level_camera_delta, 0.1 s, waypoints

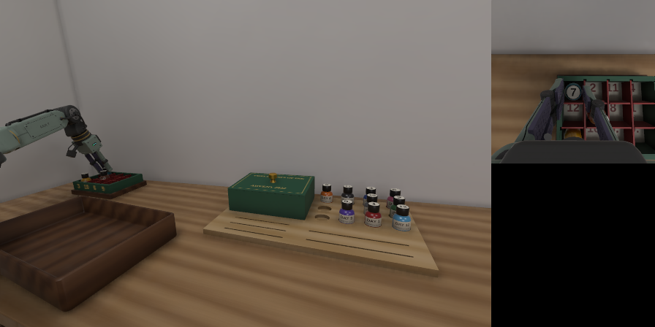R -613 212 988, 17 90 40, 92 0 -39, 33. Base. Camera 293, -1 23 97, 100 6 0

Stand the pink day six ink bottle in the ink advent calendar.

R500470500500500500500 B500500500
